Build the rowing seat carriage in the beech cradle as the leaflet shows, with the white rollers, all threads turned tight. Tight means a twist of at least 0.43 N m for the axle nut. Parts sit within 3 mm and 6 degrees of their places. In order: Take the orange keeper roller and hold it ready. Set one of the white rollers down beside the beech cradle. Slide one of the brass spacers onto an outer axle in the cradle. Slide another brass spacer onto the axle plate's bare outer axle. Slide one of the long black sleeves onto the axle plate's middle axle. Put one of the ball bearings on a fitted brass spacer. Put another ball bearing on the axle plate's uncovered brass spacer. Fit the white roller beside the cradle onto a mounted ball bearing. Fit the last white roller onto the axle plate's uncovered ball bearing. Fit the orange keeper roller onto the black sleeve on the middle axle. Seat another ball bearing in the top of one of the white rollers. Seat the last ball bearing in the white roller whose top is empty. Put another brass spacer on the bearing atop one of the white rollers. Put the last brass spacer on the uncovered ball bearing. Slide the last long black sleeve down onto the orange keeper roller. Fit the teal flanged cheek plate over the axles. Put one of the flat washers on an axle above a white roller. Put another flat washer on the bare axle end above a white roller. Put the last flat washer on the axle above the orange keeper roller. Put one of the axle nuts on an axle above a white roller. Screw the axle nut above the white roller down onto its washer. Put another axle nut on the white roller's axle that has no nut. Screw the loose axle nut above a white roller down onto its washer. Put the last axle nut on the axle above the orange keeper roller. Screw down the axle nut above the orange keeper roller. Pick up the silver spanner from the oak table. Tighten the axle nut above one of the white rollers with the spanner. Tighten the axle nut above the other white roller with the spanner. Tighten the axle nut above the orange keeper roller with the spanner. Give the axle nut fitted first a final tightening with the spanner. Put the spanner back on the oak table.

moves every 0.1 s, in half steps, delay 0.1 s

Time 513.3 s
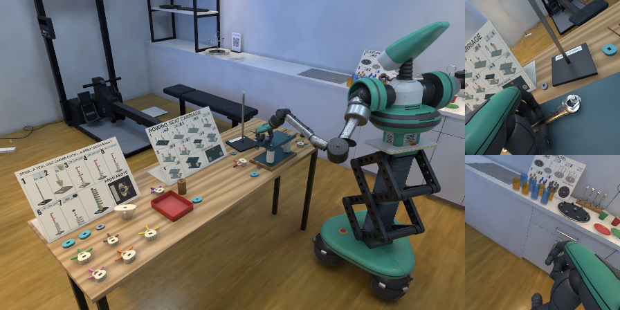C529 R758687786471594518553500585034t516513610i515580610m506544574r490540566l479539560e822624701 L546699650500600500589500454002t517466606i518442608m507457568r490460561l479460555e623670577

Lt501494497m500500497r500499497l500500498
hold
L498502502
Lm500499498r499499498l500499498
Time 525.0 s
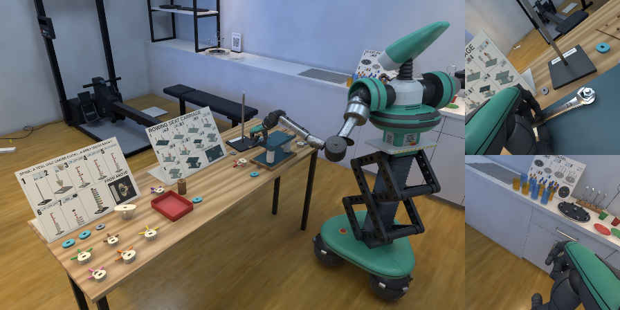C529 R758687786471594518553500585034t516513610i515580610m506544574r490540566l479539560e822624701 L540699649500600500579501438009t518470606i517435608m507457574r490460566l479461559e620669577

L523502523
L514502513498502500500
L506504504
hold
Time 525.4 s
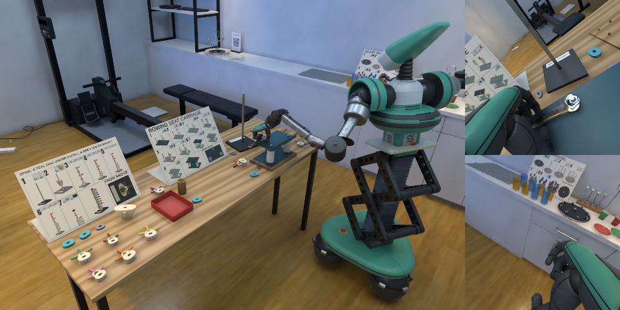C529 R758687786471594518553500585034t516513610i515580610m506544574r490540566l479539560e822624701 L544699652500600500578500438009t518470606i518436608m507457574r490460566l479461559e620669578

L500502500
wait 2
L500500500i500499501
L498498500502500500500t500497500i500502501
Lt500495500i501504500
L500498500i501505500
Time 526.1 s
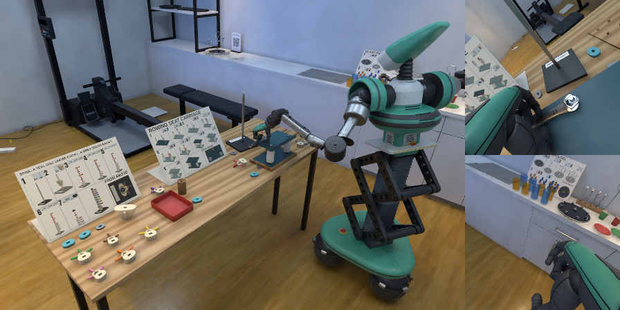C529 R758687786471594518553500585034t516513610i515580610m506544574r490540566l479539560e822624701 L544699652500600500578500437007t518469606i518436608m507457574r490460566l479461559e620669578

Li501505500
Li500505500
Lt500499500i500505500
Lt500502499i500502499
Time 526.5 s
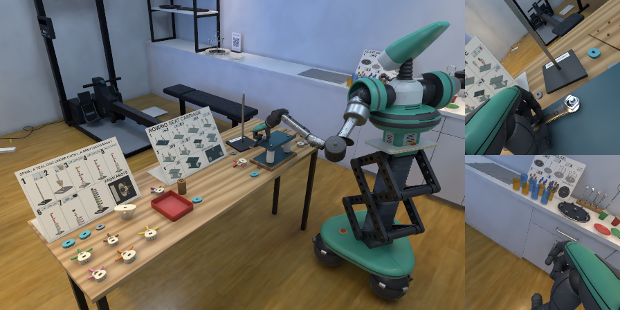C529 R758687786471594518553500585034t516513610i515580610m506544574r490540566l479539560e822624701 L544698652500600500578500437002t518466607i519441608m507457574r490460566l479461559e620669578

Lt500498498i501503497m500500499r500500498l500500499
Lt500495497i501505496m500500497r500500497l501500497
L500500500
Lt500494497i501506497m500500497r500500497l501499497
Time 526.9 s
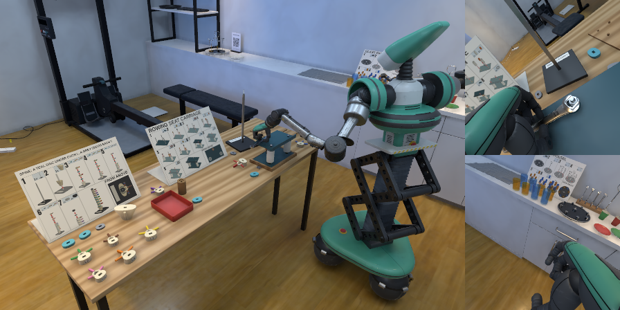C529 R758687786471594518553500585034t516513610i515580610m506544574r490540566l479539560e822624701 L544698652500600500578500437002t518466606i518442608m507457572r490460564l479461558e620669578

Lm500500497r500500497l501499497
Lm500500497
Lm500500497r500500497l500500498
hold
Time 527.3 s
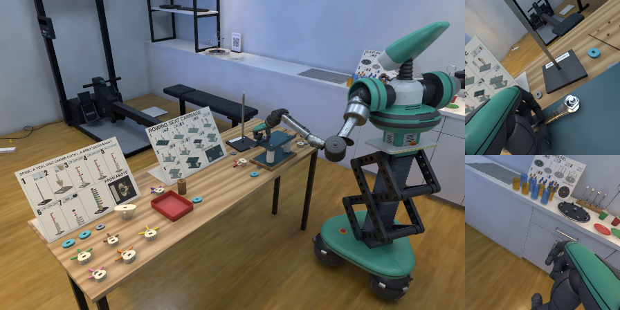C529 R758687786471594518553500585034t516513610i515580610m506544574r490540566l479539560e822624701 L544698653500600500578500437002t518466606i518442608m507456568r490460560l479460554e620669578

Lm500500497r500499497l500500498
L498496498
L498494496498498500500
L496494490m500499498r499499498l500499499
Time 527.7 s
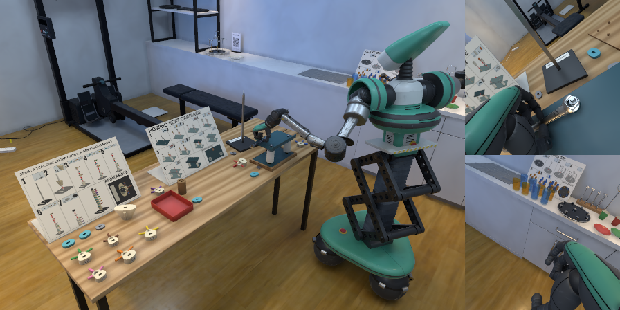C529 R758687786471594518553500585034t516513610i515580610m506544574r490540566l479539560e822624701 L543698652500600500578500438002t517466606i518442608m507456565r491459558l479460552e620669578

L494496488
L494498486
L494498486
Lm500499499r500498499l500499499
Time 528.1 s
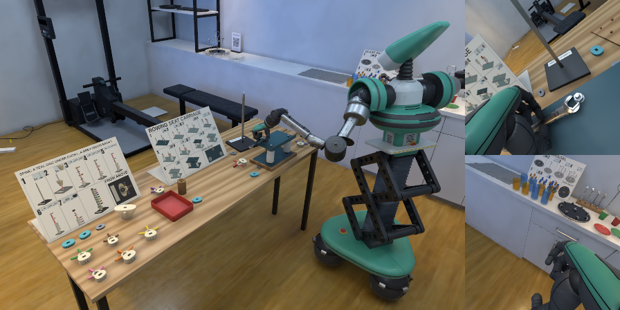C529 R758687786471594518553500585034t516513610i515580610m506544574r490540566l479539560e822624701 L542698649500600499578500438002t517466606i518442608m507455563r490459556l478459552e620668577

hold
hold
L500478498
L500458496
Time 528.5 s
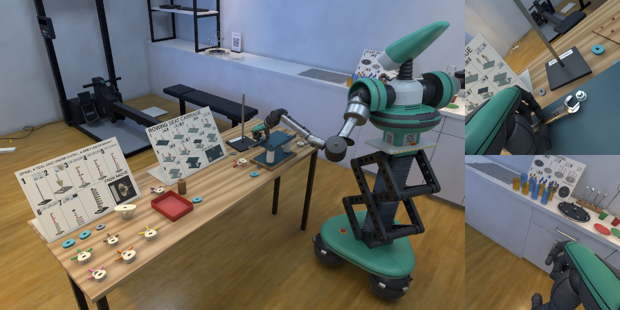C529 R758687786471594518553500585034t516513610i515580610m506544574r490540566l479539560e822624701 L542696649500600500578500438003t517466606i518442608m507455563r490457556l478458551e620668577

L498446496500504500500
L498452498500510500500
L500468500500518500500
L502486504500528500500
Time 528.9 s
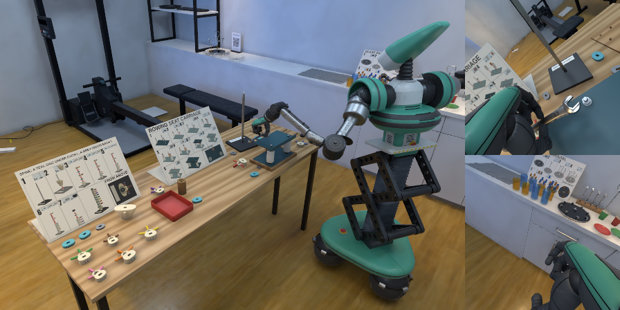C529 R758687786471594518553500585034t516513610i515580610m506544574r490540566l479539560e822624701 L542687648500600500574500433003t517466606i518442608m507455563r490457556l478458551e617666577

L502498506500538500500
L502500508500544500500
L502500508500546500500
L502498508500546500500
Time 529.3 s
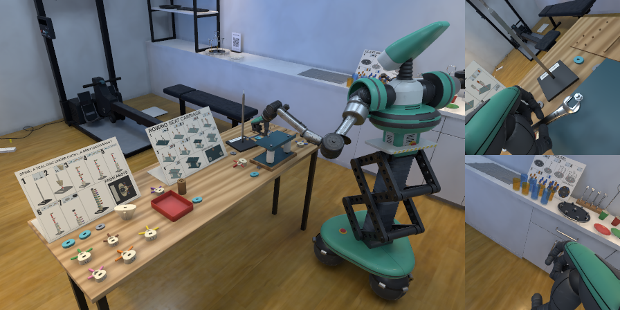C529 R758687786471594518553500585034t516513610i515580610m506544574r490540566l479539560e822624701 L542687650500600499551499414003t517466606i518442608m507455563r490457556l478458551e615665578

L504498506498546500500
L504500506498546500500
L504500508500548500500
L502498508500548500500
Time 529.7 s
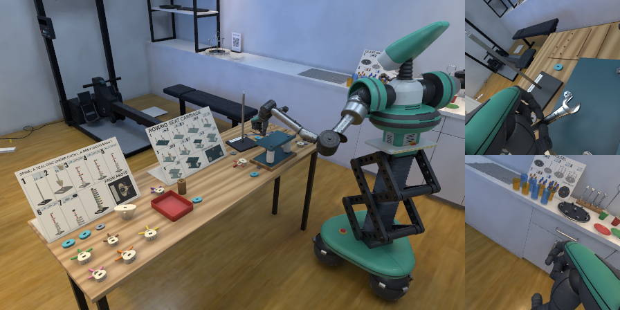C529 R758687786471594518553500585034t516513610i515580610m506544574r490540566l479539560e822624701 L543687651499600498520499402003t517466606i518442608m507455563r490457556l478458551e610662581

L502498508500546500500e471476515
L504500508498546500500
L504500508498546500500
L504500508500548500500
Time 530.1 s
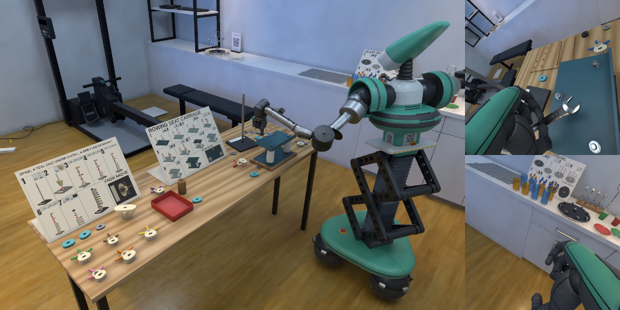C529 R758687786471594518553500585034t516513610i515580610m506544574r490540566l479539560e822624701 L544687653498600498487498401003t517466606i518442608m507455563r490457556l478458551e604658584

L502498508500548500500
L502500506500546500500
L504500506500546502500
L504498508500546502500
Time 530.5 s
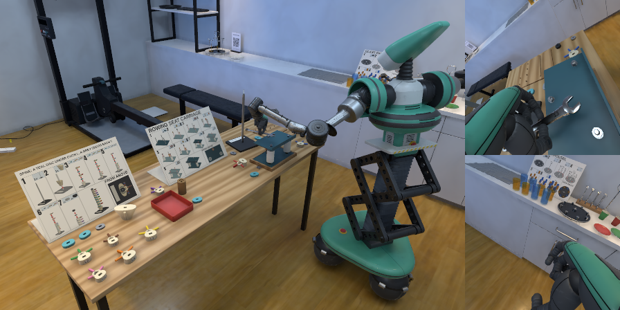C529 R757687786471594518553500585034t516513610i515580610m506544574r490540566l479539560e822624701 L544688655497600499455497411003t517466606i518442608m507455563r490457556l478458551e599654589

L504498508500546502500
L502498508498546500500
L502500506498548500500
L504498508500548502500e475460525
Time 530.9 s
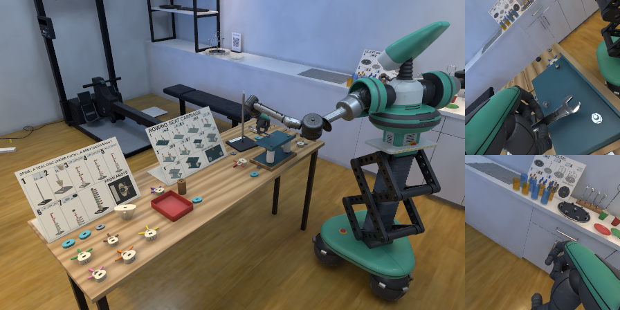C529 R758687786471594518553500585034t516513610i515580610m506544574r490540566l479539560e822624701 L545687656496600499431496428003t517466606i518442608m507455563r490457556l478458551e595649593

L504500506500546502500
L504500506500542500500
L502504506500538500500
L502512506500532500500
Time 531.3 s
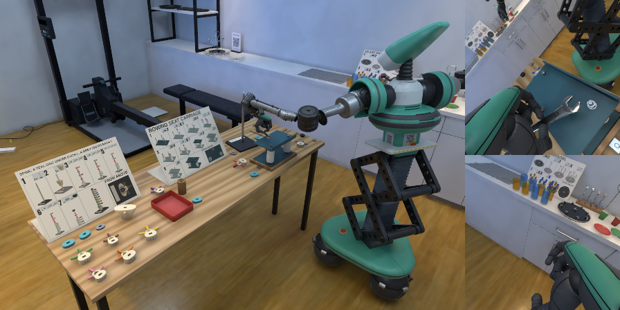C529 R758687786471594518553500585034t516513610i515580610m506544574r490540566l479539560e822625701 L546688657495600501412496453003t517466606i518442608m507455563r490457556l478458551e590642599

L502526502500522500500
L500534500500512502500
L500526500
hold
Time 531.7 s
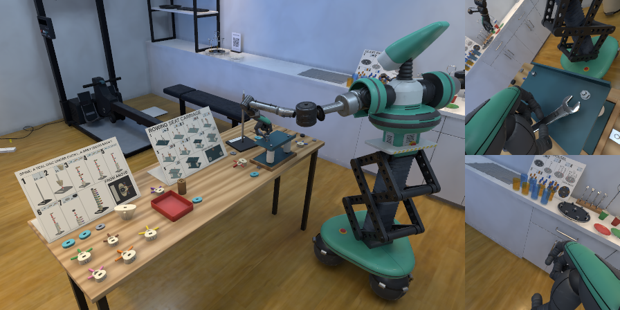C529 R757687786471594518553500585034t516513610i515580610m506544574r490540566l479539560e822625701 L546694658494600501406495466003t517466606i518442608m507455563r490457556l478458551e588637602

hold
hold
hold
L506508496504498500500
L510518494508496500500
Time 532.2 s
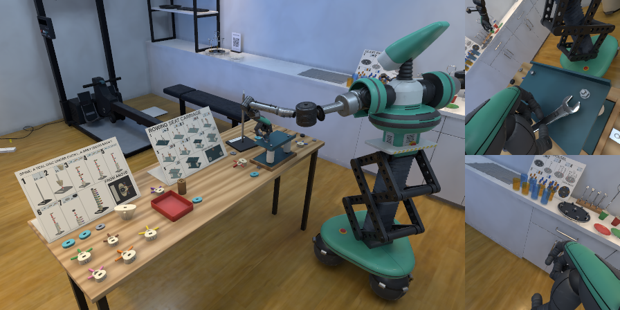C529 R758687786471594518553500585034t516513610i515580610m506544574r490540566l479539560e822625701 L546694658494600501406495466003t517466606i518442608m507455563r490457556l478458551e589639602

L508522494
L502518498502498500500
hold
L500504500
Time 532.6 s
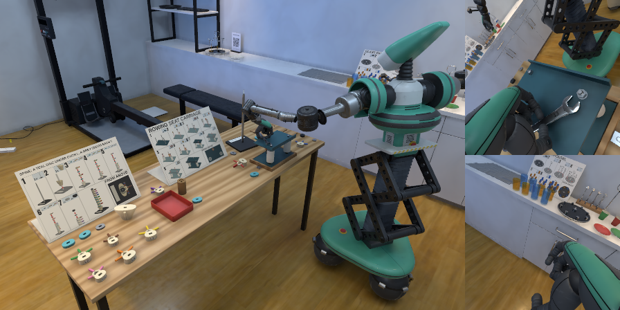C529 R758687786471594518553500585034t516513610i515580610m506544574r490540566l479539560e822625701 L547698657494600505407496464003t517466606i518442608m507455563r490457556l478458551e590642600

hold
hold
L502494498502500500500
L504488496504498500500
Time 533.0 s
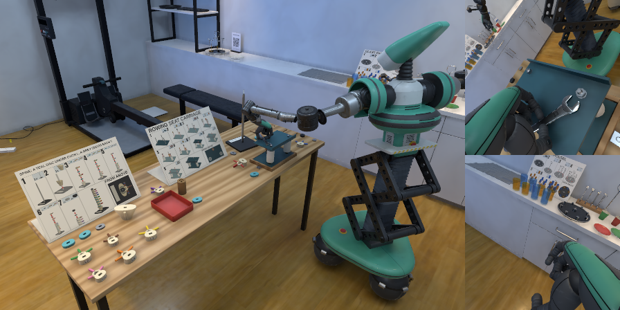C529 R758687786471594518553500585034t516513610i515580610m506544574r490540566l479539560e822625701 L547698657494600505407496464003t517466606i518442608m507455563r490457556l478458551e590642600

L506490492
L508496490
L506500492
L506498492
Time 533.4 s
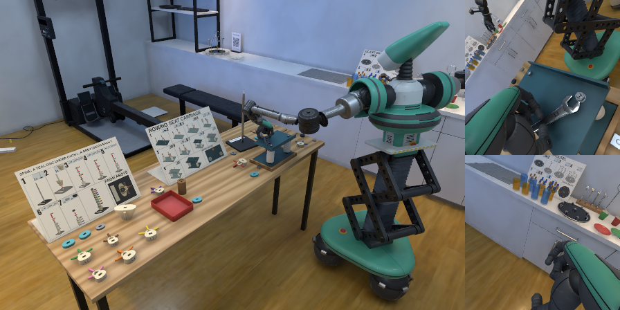C529 R758687786471594518553500585034t516513610i515580610m506544574r490540566l479539560e822625701 L548697656494600506407497463003t517466606i518442608m507455563r490457556l478458551e592645597

L506498492
L504498490
hold
hold
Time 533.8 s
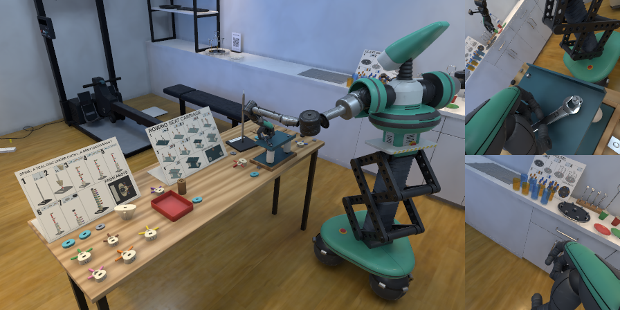C529 R758687786471594518553500585034t516513610i515580610m506544574r490540566l479539560e822625701 L549697654494600506407497463003t517466606i518442608m507455563r490457556l478458551e593646596

L500500500
hold
hold
L504500496
L506500494
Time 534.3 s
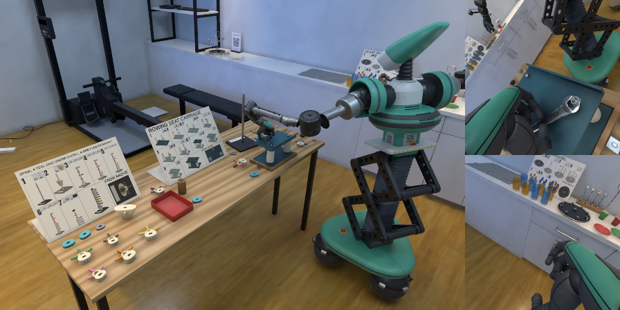C529 R758687786471594518553500585034t516513610i515580610m506544574r490540566l479539560e822625701 L549697654494600506407497463003t517466606i518442608m507455563r490457556l478458551e593646596

L506502492
L504502494t501496498i501505498
Lt500499499i500502499
L502500498t500501500i500499500
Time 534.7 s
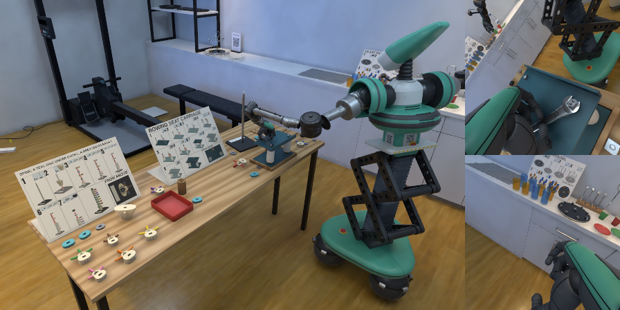C529 R758687786471594518553500585034t516513610i515580610m506544574r490540566l479539560e822625701 L550697653494600506407497463003t517466606i518442608m507455563r490457556l478458551e594647595

Lt500502500i500498500
Lt500503500i500497500
Lt500504501i499494500m500501504r500502504l500501503
Lt500503500m500502507r500501504
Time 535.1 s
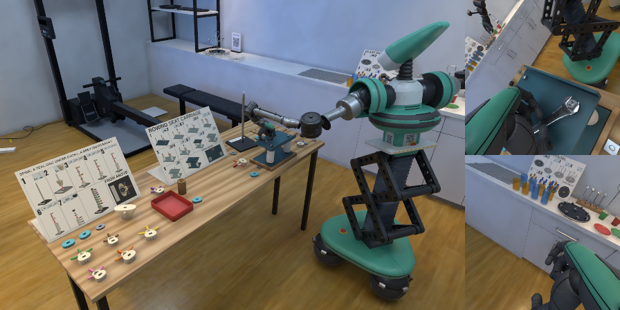C529 R758687786471594518553500585034t516513610i515580610m506544574r490540566l479539560e822625701 L550697653494600506407497463006t517469606i518439608m507455563r490457556l478458551e594648594

Lm500502508r500502507l501502506
L498500502m499501507r500500504l500501503
L497508516494504494500r500500504l500500503e479464525
L491514528488506488500m500500503r500500502l500500502e466440551
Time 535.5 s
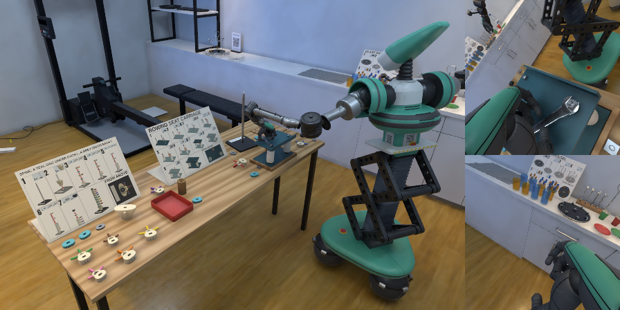C529 R758687786471594518553500585034t516513610i515580610m506544574r490540566l479539560e822624701 L550698653495600506407497463010t517471606i517435608m506457572r490459562l478460556e592645596

L491508520r500500502e472452543
L492502506496500498500
Lr500501501l501500501
Lr500501501
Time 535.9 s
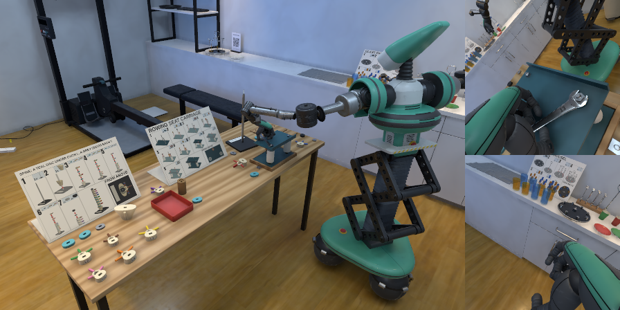C529 R758688786471594518553500585034t516513610i515580610m506544574r490540566l479539560e822624701 L549699656500600500406500466010t517471606i518435607m507457574r490459564l478460558e589638602

Li500500501
L504502500500506500500r500500501l500501501
L508502502500512498500
L510502502500516498500
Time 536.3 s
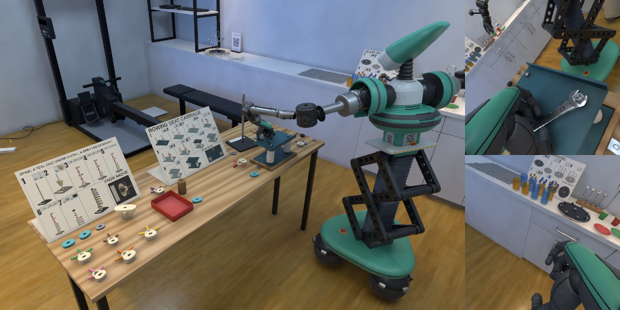C529 R758687786471594518553500585034t516513610i515580610m506544574r490540566l479539560e822624701 L549699656500600500405500468009t517471606i518436607m507457574r490460566l479461559e588638602

L510502502500516500500
L512502502500518500500
L512502502500518500500
L500500500500500500500i499498502
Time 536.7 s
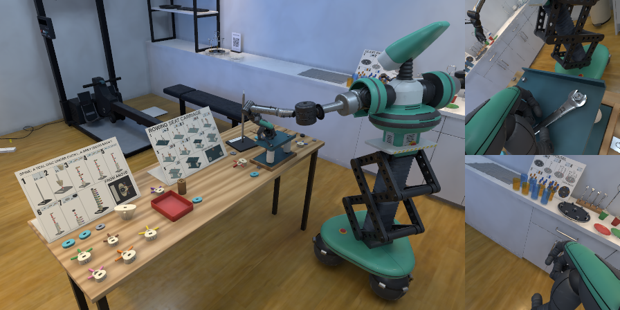C529 R758687786471594518553500585034t516513610i515580610m506544574r490540566l479539560e822624701 L551699657500600500403500478009t517471606i518437607m507457574r490460566l478461559e588636603

Lt500499500
Lt500498500
hold
hold
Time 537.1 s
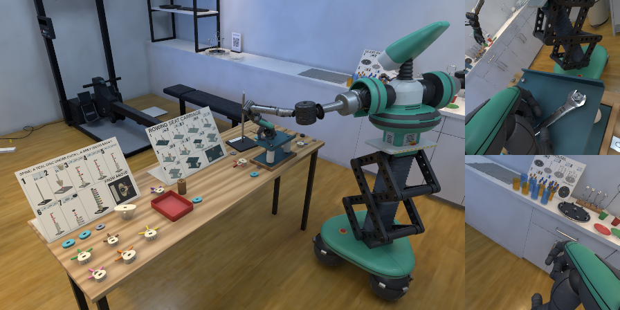C529 R758687786471594518553500585034t516513610i515580610m506544574r490540566l479539560e822624701 L551699656500600500403500478010t517471607i517436608m507457574r490460566l478461559e588636604

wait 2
L506502504500506500500i499498501
L510502506500512500500t500498500
L514500505500516500500
L514502503500514500500i500499500
Lt499496499
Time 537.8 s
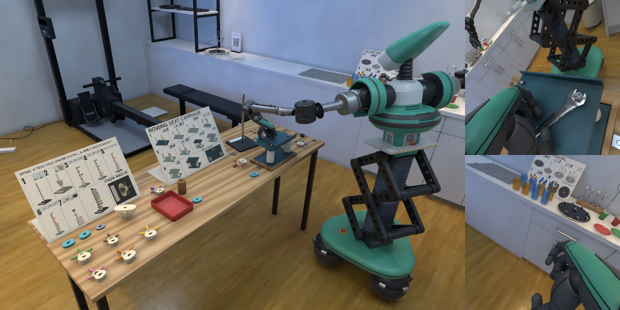C529 R757687785471594518553500585034t516513610i515580610m506544574r490540566l479539560e822624701 L552699657500600500401500485012t518473607i517434609m507457574r490460566l478461559e587635604

L508502502502504500500
Lt498495498i500501499
Lt498494497
Lt498493497
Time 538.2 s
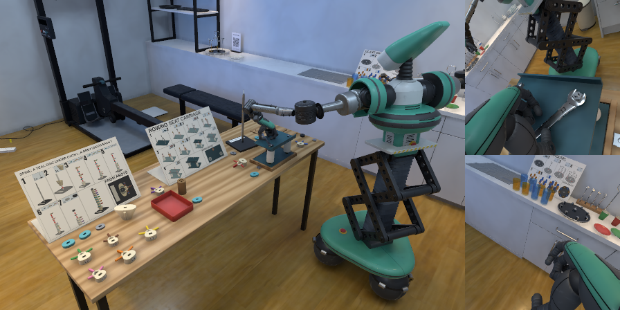C529 R757687785471594518553500585034t516513610i515580610m506544574r490540566l479539560e822624701 L552699657499600501401499488013t518473607i517435608m507457574r490460566l478461559e588636604

L506502504
Lt498493498
Lt498492498
L506500504500500498500
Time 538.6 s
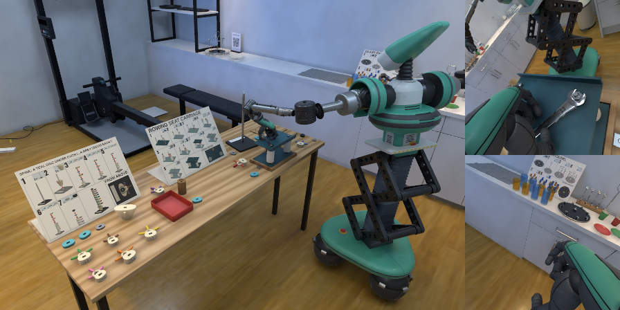C529 R757687785471594518553500585034t516513610i515580610m506544574r490540566l479539560e822624701 L552699657499600500401500488012t518473607i517435608m507457574r490460566l478461559e588636604

L502500504498490498500
L496502504498482498500t499491497
L492502502500476500500
L490500500500476500500
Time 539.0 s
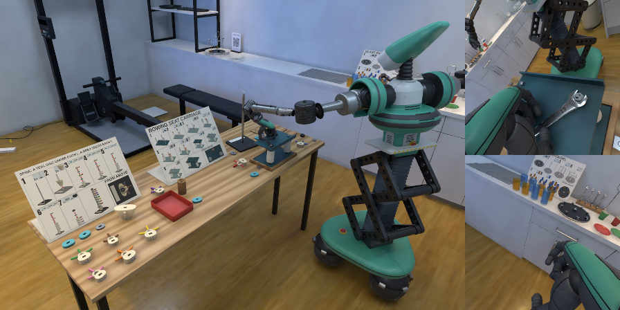C529 R757687785471594518553500585034t516513610i515580610m506544574r490540566l479539560e822624701 L552699657501600499402500482010t517471606i517435608m507457574r490460566l478461559e587636604

L494500500500484500500
Lt500497499
Lt500499500
hold
